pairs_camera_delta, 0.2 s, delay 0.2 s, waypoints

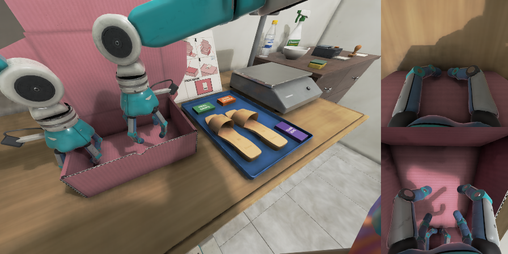R -120 10 360, 0 75 66, -30 63 -72, 62, tips 0 -40 123, 41 0 125, 0 35 123, -47 0 125. L -281 89 352, -6 77 64, -95 -24 20, 17, tips 0 17 119, 17 0 119, 0 -13 117, -14 0 117. Base. Head -29 41. Camera 320, 0 -75 -66

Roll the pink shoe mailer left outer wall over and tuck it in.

R: position x=+51 y=-40 z=-34 rotation rx=-0.1 ry=+0.0 rz=-0.2 grip=+4 thumb thumb_x=+0 thumb_y=+0 thumb_z=+0 index index_x=-1 index_y=+0 index_z=-1 middle middle_x=+0 middle_y=+5 middle_z=+0 ring ring_x=+7 ring_y=+0 ring_z=-2 | L: position x=-1 y=-13 z=-13 rotation rx=-0.2 ry=-0.2 rz=+0.0 grip=+32 thumb thumb_x=+0 thumb_y=+14 thumb_z=+4 index index_x=+14 index_y=+0 index_z=+4 middle middle_x=+0 middle_y=-19 middle_z=+5 ring ring_x=-19 ring_y=+0 ring_z=+5 | base forward=+0 left=+0 turn_left=+0.0 | head pan=+0.1 tilt=+0.0
